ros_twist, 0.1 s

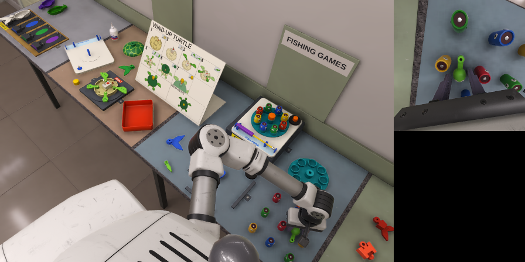R 661 -50 23, 0 1 -100, -59 81 1, 38. Base. Camera 181 -42 1036, 41 42 -81, 73 -68 1

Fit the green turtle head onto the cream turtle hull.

twist: {linear: {x: -0.006, y: -0.006, z: -0.013}, angular: {x: 0.00, y: 0.00, z: 0.00}}
gripper: {position: 0.038}
cmd_vel: {linear: {x: 0.000, y: 0.000}, angular: {z: 0.00}}
